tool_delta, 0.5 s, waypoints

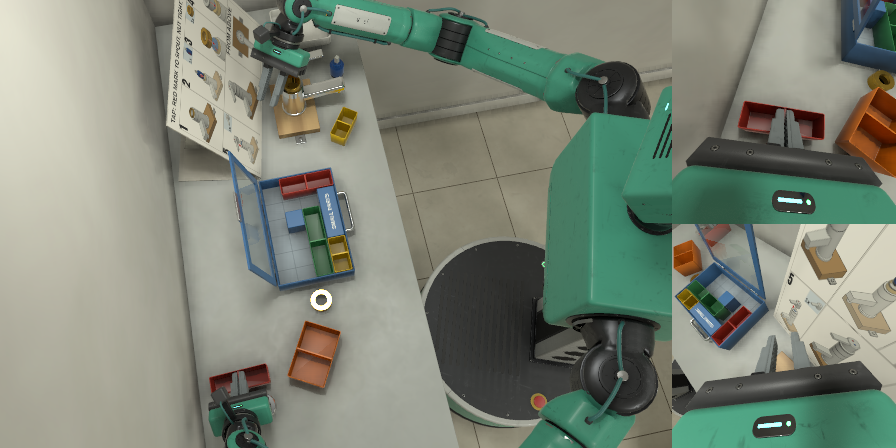R -144 1145 694, -32 71 -62, -89 0 47, 21. L -192 1254 111, -17 70 69, 97 0 24, 2. Base. Camera 1296, 0 94 33, 100 0 0

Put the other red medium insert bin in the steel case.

R500500500 L514501487500500500498 B500500500
